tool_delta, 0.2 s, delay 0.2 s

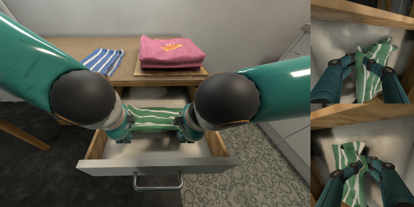R 92 316 185, 0 93 36, 3 36 -93, 0, tips 0 -6 145, 12 8 147, -12 7 147. L -93 314 186, -1 93 36, -2 -36 93, 0, tips 0 7 144, 12 -10 147, -12 -10 146. Base. Head 0 46. Camera 1044, 0 72 70, 100 0 0

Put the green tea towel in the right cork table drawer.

R499522512492500500500t500522487i500481491m500480490 L499476514508499500499t500479488i500517492m500517492 B500500500
